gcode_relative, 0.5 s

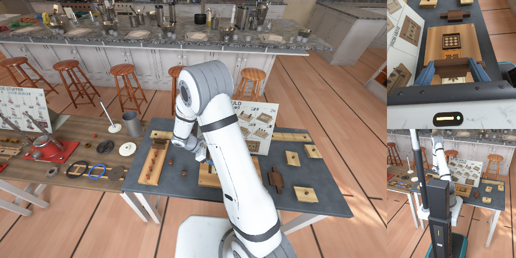R 432 72 918, -2 -80 -60, -100 2 0, 69. Base. Camera 4 157 1563, 69 6 -72, 8 -100 0

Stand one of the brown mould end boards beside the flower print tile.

G91 G1 X2.0 Y35.5 Z-15.4 A-5.1 B0.0 C-0.4 S59.7
